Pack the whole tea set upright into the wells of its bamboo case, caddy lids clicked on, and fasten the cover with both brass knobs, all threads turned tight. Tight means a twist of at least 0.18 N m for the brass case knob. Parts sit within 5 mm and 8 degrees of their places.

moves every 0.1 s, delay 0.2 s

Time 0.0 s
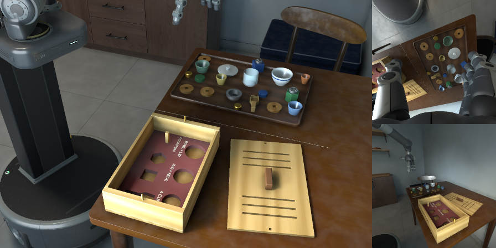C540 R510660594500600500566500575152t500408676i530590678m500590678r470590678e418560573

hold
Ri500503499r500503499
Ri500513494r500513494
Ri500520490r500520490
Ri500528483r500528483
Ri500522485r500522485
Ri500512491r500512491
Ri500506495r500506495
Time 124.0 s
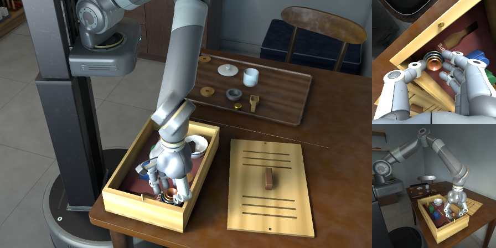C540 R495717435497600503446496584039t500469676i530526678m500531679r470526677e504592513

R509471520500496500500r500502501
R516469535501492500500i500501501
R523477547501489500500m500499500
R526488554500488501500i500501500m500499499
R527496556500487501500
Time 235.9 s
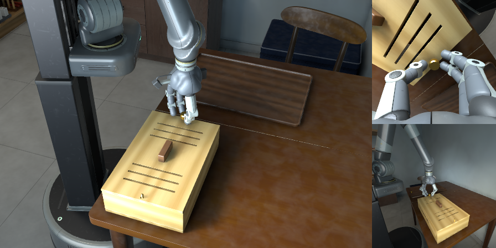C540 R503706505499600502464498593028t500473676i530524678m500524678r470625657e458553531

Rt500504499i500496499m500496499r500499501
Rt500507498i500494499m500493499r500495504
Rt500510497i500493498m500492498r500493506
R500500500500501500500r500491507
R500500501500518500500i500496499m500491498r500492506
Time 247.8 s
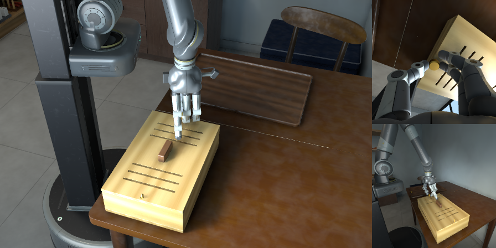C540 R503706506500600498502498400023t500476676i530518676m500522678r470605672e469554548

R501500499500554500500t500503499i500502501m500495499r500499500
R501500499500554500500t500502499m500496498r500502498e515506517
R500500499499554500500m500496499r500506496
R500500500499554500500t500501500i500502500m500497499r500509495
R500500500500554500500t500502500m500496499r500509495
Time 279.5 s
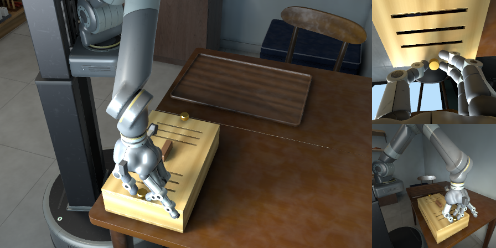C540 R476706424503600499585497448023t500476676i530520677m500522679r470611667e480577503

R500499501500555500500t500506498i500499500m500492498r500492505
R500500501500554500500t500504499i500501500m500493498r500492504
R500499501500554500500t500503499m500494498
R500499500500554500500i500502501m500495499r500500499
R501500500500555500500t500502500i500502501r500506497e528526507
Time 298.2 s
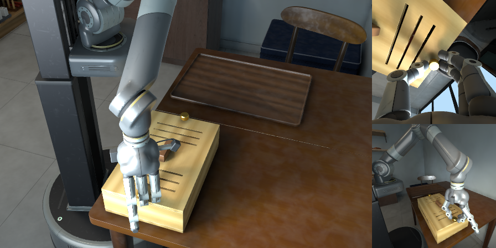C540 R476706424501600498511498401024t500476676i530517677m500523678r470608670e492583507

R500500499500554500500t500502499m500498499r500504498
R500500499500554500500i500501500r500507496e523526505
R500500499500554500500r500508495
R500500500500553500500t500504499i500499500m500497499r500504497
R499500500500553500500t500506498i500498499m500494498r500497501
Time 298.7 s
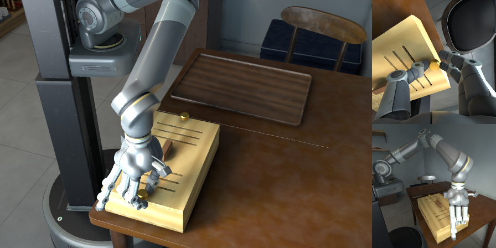C540 R477706424499600499420498440024t500475676i530518677m500523678r470608669e505596510

R499500500500554500500t500507498i500496499m500493498r500492505e518530503
R499500500500554500500t500506498i500497499r500492505
R500500500500554500500i500499500m500494499r500492504
R499500500500554500500t500504499i500501500m500495499r500492504
R499500500500554500500t500503499m500496499
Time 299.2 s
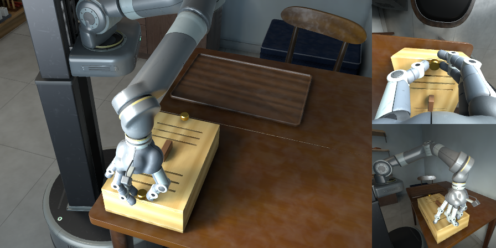C540 R477706424499600501407498538023t500477675i530516677m500523678r470605671e515611511

R500500501500554500500t500502500i500502501m500497499r500500501e508531499
R500500501500554500500i500502501r500506497
R500500501500553500500t500501500i500502501r500509495
R499500500500553500500i500502500m500498499r500510494
R499500500500553499500i500502500r500509494e502530497
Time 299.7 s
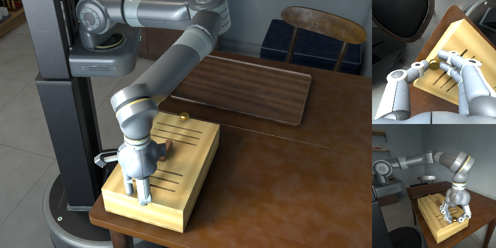C540 R476706424499600501486499599024t500476676i530517677m500523678r470601673e520627512

R500500500500538499500r500508495
R500500500500516500500r500507495
Rt500503499i500499500m500497500r500504498
Rt500504498m500496499r500498501
Rt500504499i500498500r500495504
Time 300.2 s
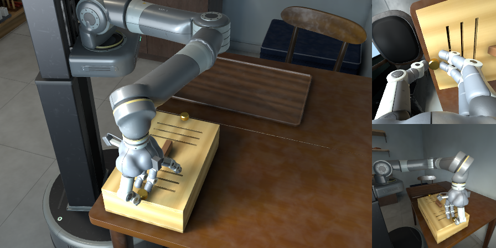C540 R476706424501600501557499582025t500475676i530519677m500524678r470614665e521640511

Rt500501500i500499500m500498500r500498501
Rt500499500i500501500m500501500r500503498
Rt500498500i500503500m500502500
Rt500497500i500505500m500504500
Rt500496500i500506500m500504500
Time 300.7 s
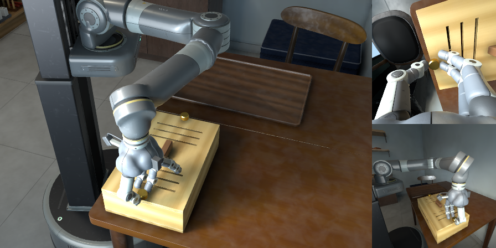C540 R476706424501600501557499582025t500475676i530518677m500524678r470613666e521639511

Rt500494500i500508500m500505500r500503497
Ri500507501m500503500r500506495
Rr500507494
Rr500506495
R500500500500499500500r500504497
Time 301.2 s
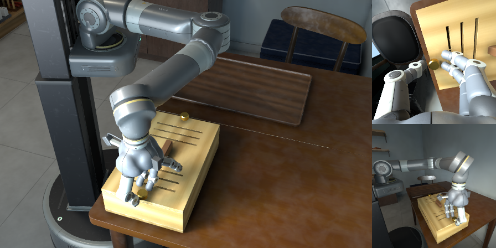C540 R476706424501600501557499582037t500469676i530527678m500529678r470618662e521639511

R500499500500484500500
R500497500500462500500r500501499
R500496500500449500500
R500496500500446500500
R501497500500446500500r500503497e494471500
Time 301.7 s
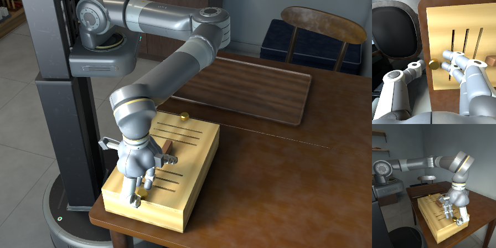C540 R476706424501600501532499595038t500468676i530529678m500530678r470625657e520634511

R501498501500446501500
R500499501500446501500
R500499501500446500500
R500499500500447500500
R500500500500447500500r500504496e489474500
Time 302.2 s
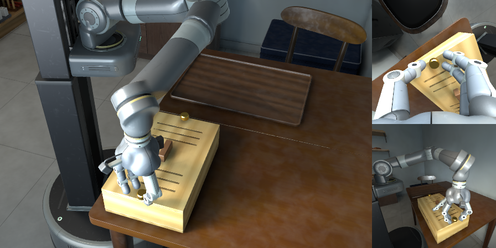C540 R477705424499600501434498575038t500468676i530529678m500530678r470622660e517617512

R500500500500447500500
R500500501500446500500
R500499501500446500500
R500499501500447500500
R500499500500447500500e481477498
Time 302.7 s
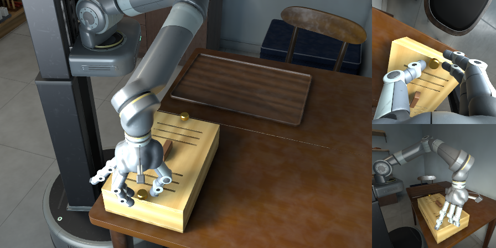C540 R477705424499600500402499482038t500468676i530529678m500530678r470622659e509601511

R499500500500446500500
R500500501500446500500
R500499500500447500500
R500499500500447500500
R500500500500446500500e477484494
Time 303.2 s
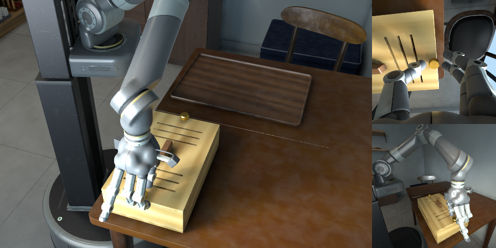C540 R476705424499600499466499406038t500468676i530529678m500530678r470622660e497587509

R499500500500446500500
R499500500500447500500
R499499500500447500500
R500499500500447500500
R500499499500446500500e480493493
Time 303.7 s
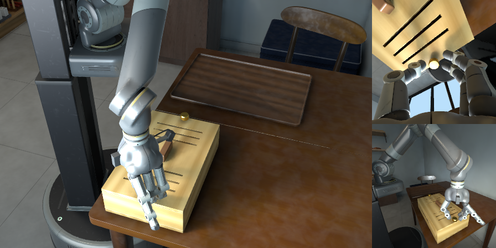C540 R476705424501600499563498422038t500468676i530529678m500530678r470622660e483578505

R500500500500446500500
R500500500500447500500
R500500500500447500500
R500501500500446500500
R500503500500446500500
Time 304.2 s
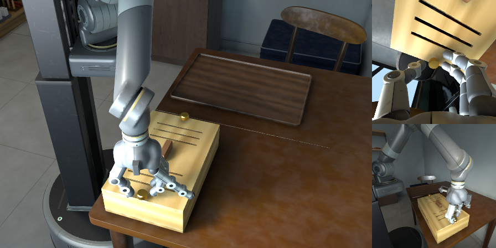C540 R476705424501600500599499515038t500468676i530529678m500530678r470622660e471573501

R500504500501447500500
R500504500501447500500e487501493
R500503500500463500500
R501501500500485500500
hold
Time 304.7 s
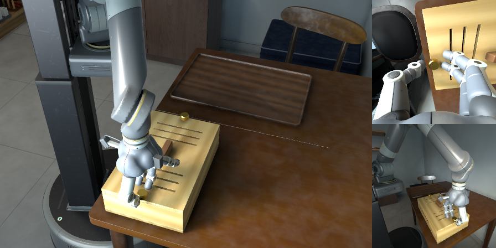C540 R476706424500600502538498592038t500468676i530529678m500530678r470622660e462573497

hold
Rt500502500i500498500m500498500r500503497
Rt500506500i500494500m500494500
hold
Rt500506500i500494500m500494500
Rt500503499i500498499m500498499r500503497
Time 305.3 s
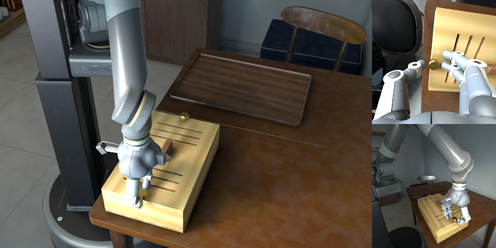C540 R476706424500600502525498597035t500470676i530527678m500528678r470621660e461573496

Rt500506498i500495498m500495498r500501499
Rt500509497i500493498m500492498r500498502
Rt500510497i500492498m500491498r500494505
Rr500493506
R500499501500517500500m500491497r500492506
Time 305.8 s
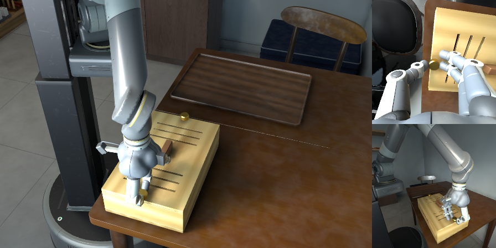C540 R476706424500600502526498597024t500476675i530519677m500523678r470619662e461573496

R500499501500541500500t500507498i500499500m500492498r500494504
R500500501500554500500t500505499i500502501m500494498r500495503
R500499501499557500500t500504499i500503501m500495498r500496503
R500499501499557500500t500502499i500504501m500496499r500496502
R500500501500556500500m500497499r500499500e523504508
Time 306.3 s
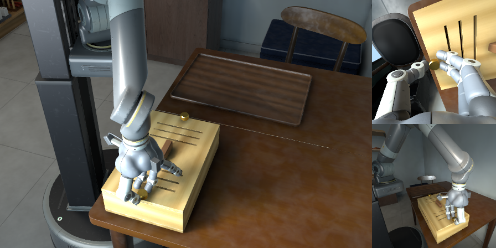C540 R476706424501600502570498572023t500477675i530514676m500523678r470609669e465573497

R500500501500556500500t500502499i500503501r500506496
R500500500500557500500t500503499i500501500m500495499r500511492
R500499501500557500500t500506498i500498499m500494498r500509494
R501499501500556500500t500508498i500497499m500493498r500503498
R501500500500556500500m500492498r500500499e527512508
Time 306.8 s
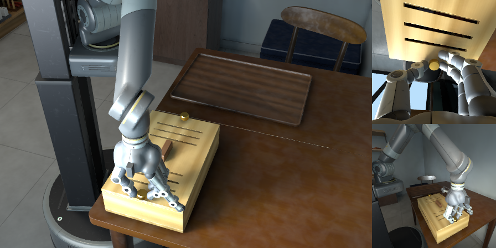C540 R476706424502600499596498471024t500476676i530518677m500523678r470608670e477576502

R501500500500557500500t500507498r500499501
R501500500500557500500t500505498m500494498r500498501
R501499500500556500500t500504499i500501501m500495499r500494504
R500500500500556500500t500503499i500502501m500496499r500497502e527521508
R500500499500556500500i500503501m500496499r500499500
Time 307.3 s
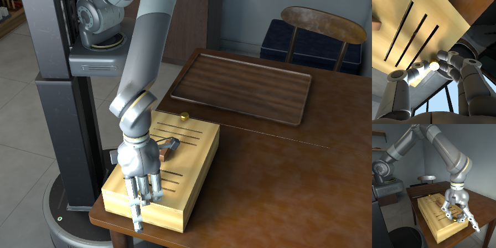C540 R476706424500600498519498402023t500476676i530516676m500522678r470609669e490582506

R501500499500556500500t500502500m500497499r500504497
R500500499500557500500t500501500i500502501r500505496
R500500500500557501500
R500500500500556500500i500501500r500505497e523530505
R500500500500556500500i500501500m500498499r500505496
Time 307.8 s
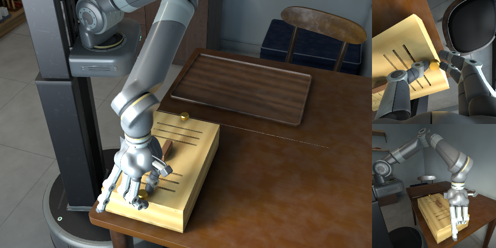C540 R477706424499600499422499437024t500475676i530519677m500523678r470609669e504595510

R500500500500556500500r500506496
R499500500500557500500r500505496
R499500500500556500500m500497499
R500501500500556500500t500502499m500496499r500501499e512532500
R500501500500557500500t500503499i500499500r500498501
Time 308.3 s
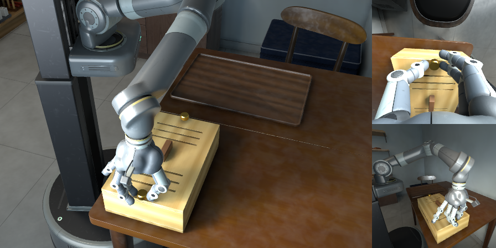C540 R477706424498600501408498540025t500475676i530520678m500523678r470617664e514611511

R500500500500557500500m500495499r500496503
R500500500500556500500t500503499r500495504
R500500500500556500500r500494504e505531499
R500500500500556500500m500496499
R500500500500539499500t500502500r500498501
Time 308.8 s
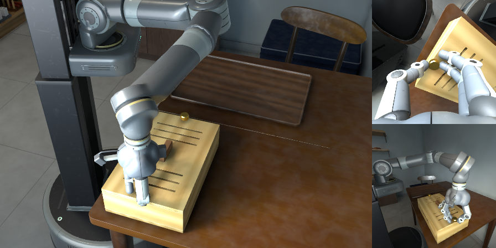C540 R476706424499600502492498600024t500476676i530519678m500523678r470614665e520628511

R500500500500516499500i500501500m500497499r500502499
Rt500501500r500504497
Rr500505497
Rm500498499r500504497
R500499500t500501500m500499500r500501500
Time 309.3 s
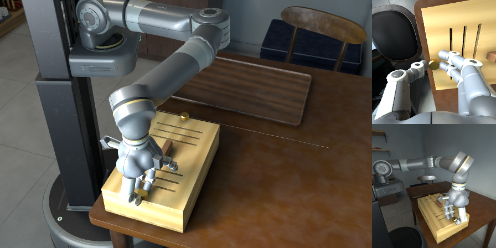C540 R476706424501600501548498588025t500475676i530519678m500523679r470612667e521637511

R500497500500499500500t500499500m500501500r500497502
R501496500500484500500t500498500i500502500m500502500
R502496500500461500500t500497500i500503500m500503500e498480501
R503497501500448500500t500496500i500505500m500504500
R503499502500446500500t500494499i500508500m500505499r500506496
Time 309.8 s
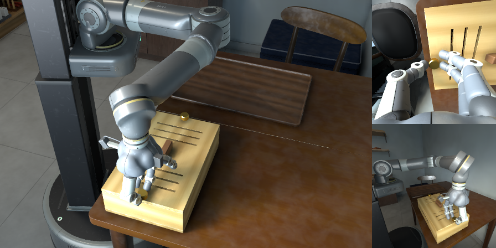C540 R477705424501600502539498592027t500474676i530520678m500525679r470613666e520634511

R503501503500446500500i500507500r500509493
R501502504499447501500r500509493
R501503503499462501500m500501500r500507494
R500504502500485500500
R499504500
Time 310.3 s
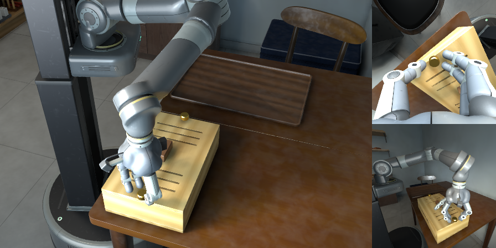C540 R478705425499600501442498581038t500468676i530529678m500530678r470620661e518618513

R500502500500500500500i500501500r500502499
hold
hold
hold
Rt500505500i500495500m500495500
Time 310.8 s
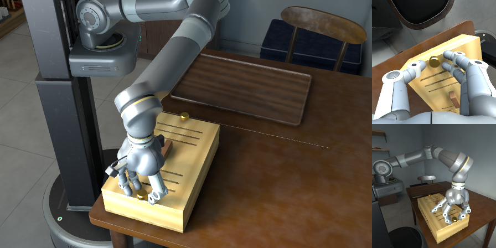C540 R478707425499600501431499572039t500468675i530530678m500530678r470625657e517616513

Rt500511500i500489500m500489500
Ri500489500m500488500
Rt500511500i500490500m500490500
Rt500503499i500498499m500497499r500501499
Rt500511495i500493496m500490495r500498502
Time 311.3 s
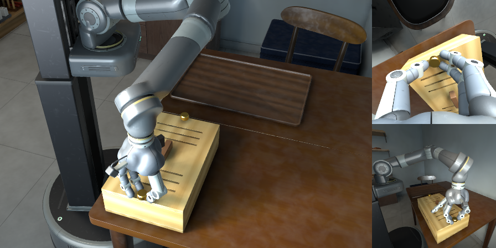C540 R478707425499600501431499572022t500476675i530520678m500521678r470623658e517616513

Rt500521490i500486493m500482492r500494505
Rt500525488i500483493m500478491r500491507
R499499499500507500500t500523490r500491507e502508499
R499499498500528500500t500524489m500475491r500494505
R500499497500547500500m500475490r500497502
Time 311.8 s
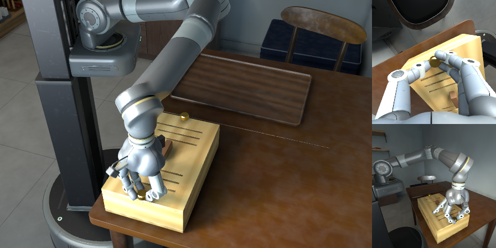C540 R478707425499600501432498573017t500480674i530509673m500520677r470614666e518617513

R499499496500555500500
R499499496500556500500r500498501
R498499497500555500500r500497502e504534497
R498499497499548500500
R498499499499528500500t500525488i500492497r500496502
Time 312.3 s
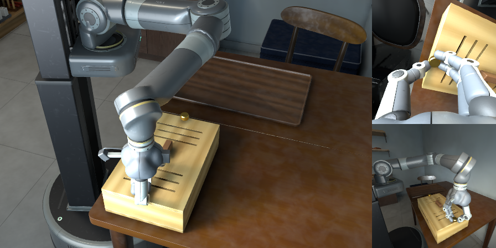C540 R479707423500600502515498599017t500480674i530509673m500520678r470608670e520630512

Rr500499501
Rr500499500
Rr500499501
Rt500516493i500495498m500483494r500500499
R499496501t500504499i500499500m500496499r500504498
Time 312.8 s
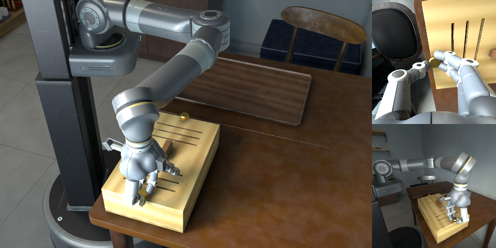C540 R478707423501600502548498588017t500480674i530508674m500520678r470604673e520638511

R500494502500494500500t500499500i500501500m500501500r500503498
R500493503500473500500t500498500i500502500m500502500
R500494504499453501500t500498499i500503499m500503499
R500497504499446501500t500495500i500508501m500504500r500503498
R501500504500446500500t500491501i500515503m500508500r500511492
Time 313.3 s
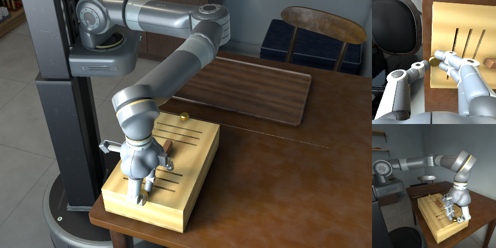C540 R478705423501600502521498598022t500477675i530510674m500523678r470605672e520634511

R500501504501446500500i500515503m500506500
R499502503500452500500i500512503r500511492e494477502
R499504502500473500500m500501500r500511491
R500505501i500504501
Rr500505496
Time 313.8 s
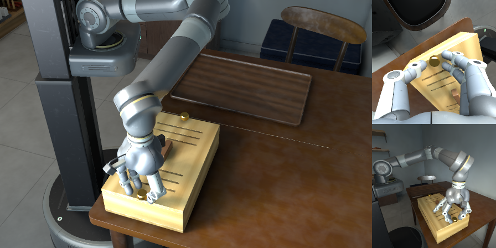C540 R478706425499600501433499574037t500469675i530527677m500530678r470618663e517617513

Rr500505496
hold
Rt500498500r500501499
Rt500498501r500501499
hold
Rt500504500i500495500m500495500
Rt500511500i500489500m500488500
Rt500512500i500489500
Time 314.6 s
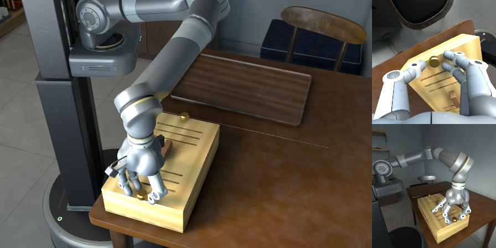C540 R478707425499600502432498573038t500468676i530530678m500530678r470623659e517617513

Rt500508500i500494500m500493500
Rt500506497i500496498m500495497r500499500
Rt500515493i500490495m500487494r500497503
Rt500525487i500482491m500479490r500494505
Rt500521490i500487494m500481492r500493506
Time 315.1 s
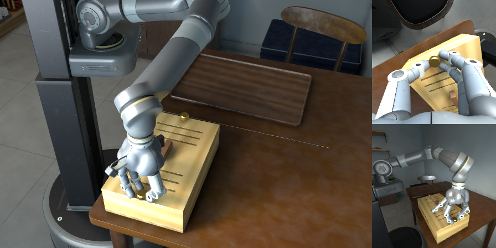C540 R478707425499600501432498573021t500477676i530519678m500522678r470622659e517617513

R499499500500506500500t500519492i500493498m500481493r500491506
R499499499500527500500t500521491i500493498m500478492r500492506
R499499497500547501500t500524489i500491497m500476491
R499499496500555501500
R498499497499556500500e505534496
